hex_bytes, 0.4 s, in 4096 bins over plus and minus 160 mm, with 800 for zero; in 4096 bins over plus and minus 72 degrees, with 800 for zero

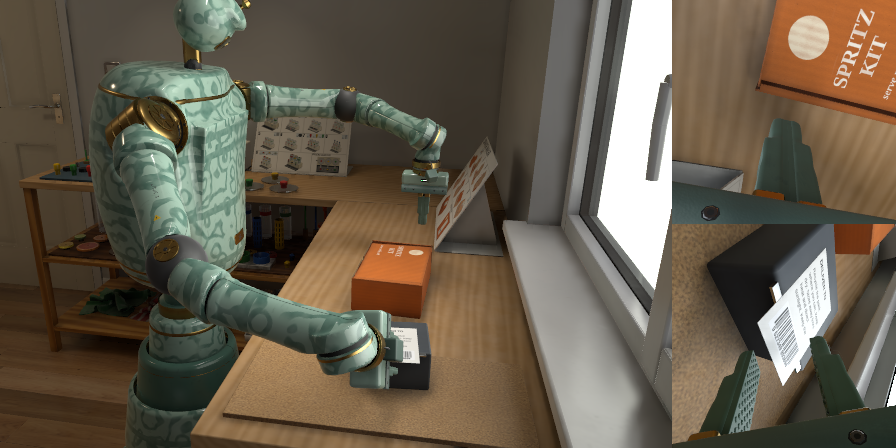R 93 507 825, 39 54 74, 5 -82 57, 40. L 223 462 1393, -1 100 -1, -98 0 21, 0. Base. Camera 610, 0 32 95, 100 -1 0

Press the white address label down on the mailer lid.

7F685F86A800800800A3B800800800800800800FFE800800800
